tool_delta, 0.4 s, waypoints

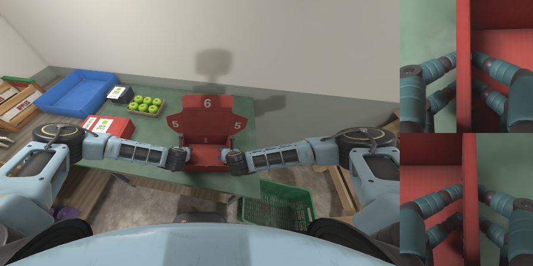R 142 604 306, 8 80 59, 100 -6 -4, 5, tips 19 -9 127, 19 12 128, -19 11 128, -19 -10 127. L -87 609 313, -3 83 56, 100 6 -4, 3, tips 19 10 127, 19 -10 128, -19 -8 127, -19 12 128. Base. Head 0 55. Camera 640, 0 82 58, 100 0 0

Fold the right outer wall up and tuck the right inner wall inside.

R497499508500499500495t500500501i500494498m500495498r500502500 L498500506500502501497t500488494i500522487m500520488r500478488 B500500500
